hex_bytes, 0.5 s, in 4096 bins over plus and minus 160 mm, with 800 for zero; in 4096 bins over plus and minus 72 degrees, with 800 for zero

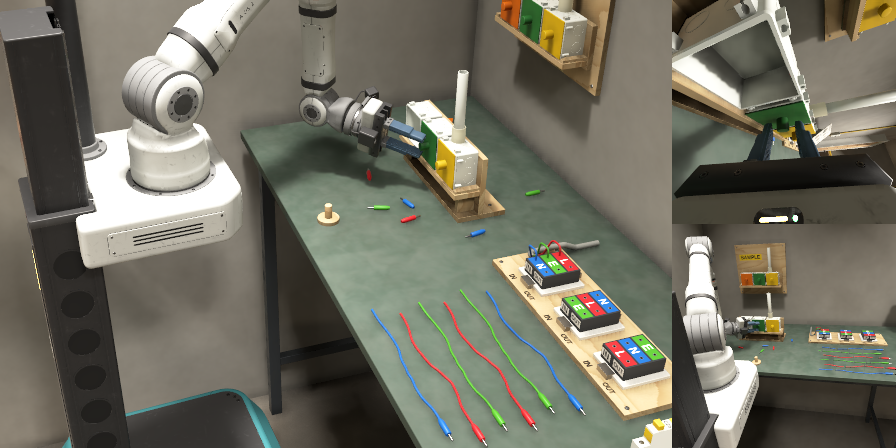R 168 907 1725, 89 19 -41, 9 -96 -25, 31. Base. Camera 1015, 0 54 84, 100 0 0

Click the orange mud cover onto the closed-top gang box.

798806795800800800B6D800800800
